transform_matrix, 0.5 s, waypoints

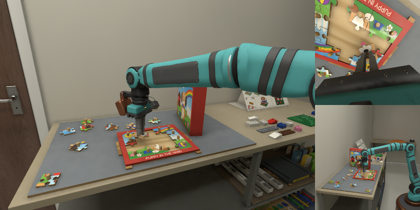R 569 497 76, 0 0 -100, -86 51 0, 10. Camera -70 429 400, 95 0 -31, 0 -100 1
matrix: -0.515 -0.857 -0.004 0.569 -0.857 0.515 0.004 0.497 -0.001 0.005 -1.000 0.076; gripper: 0.010

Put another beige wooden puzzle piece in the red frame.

matrix: -0.965 -0.261 -0.002 0.606 -0.261 0.965 0.000 0.452 0.001 0.001 -1.000 0.069; gripper: 0.000
